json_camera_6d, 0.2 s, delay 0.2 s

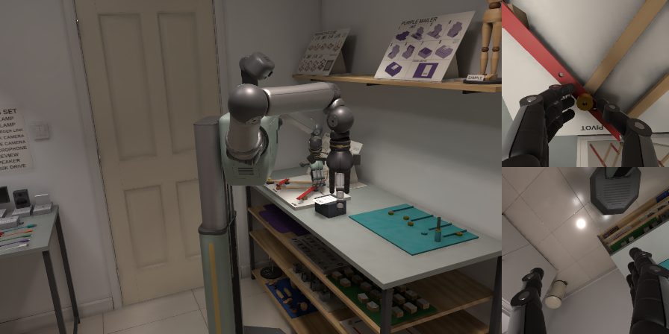R 266 89 1209, 5 96 26, 19 -27 94, 126, tips 0 -75 145, 23 74 147, 0 74 147, -23 74 147. L 372 89 2312, 5 96 26, -22 -25 94, 33, tips 0 26 145, 23 -24 147, 0 -24 147, -23 -23 146. Base. Camera 800, -5 -96 -27
{"right": {"position": [0.266, 0.089, 1.209], "rotation": [-0.980, -0.001, 0.201, 0.194, -0.269, 0.943], "gripper": 0.126, "thumb": [0.000, -0.075, 0.145], "index": [0.023, 0.074, 0.147], "middle": [0.000, 0.074, 0.147], "ring": [-0.023, 0.074, 0.147]}, "left": {"position": [0.372, 0.089, 2.312], "rotation": [-0.973, 0.105, -0.203, -0.224, -0.245, 0.943], "gripper": 0.033, "thumb": [0.000, 0.026, 0.145], "index": [0.023, -0.024, 0.147], "middle": [0.000, -0.024, 0.147], "ring": [-0.023, -0.023, 0.146]}, "base": [0.000, 0.000, 0.000]}

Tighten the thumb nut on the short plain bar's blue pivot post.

{"right": {"position": [0.266, 0.089, 1.209], "rotation": [-0.980, -0.001, 0.201, 0.194, -0.269, 0.943], "gripper": 0.126, "thumb": [0.000, -0.075, 0.145], "index": [0.023, 0.074, 0.147], "middle": [0.000, 0.074, 0.147], "ring": [-0.023, 0.074, 0.147]}, "left": {"position": [0.371, 0.089, 2.312], "rotation": [-0.527, 0.254, -0.811, -0.849, -0.100, 0.519], "gripper": 0.023, "thumb": [0.000, 0.021, 0.145], "index": [0.023, -0.019, 0.147], "middle": [0.000, -0.019, 0.147], "ring": [-0.023, -0.018, 0.146]}, "base": [0.000, 0.000, 0.001]}
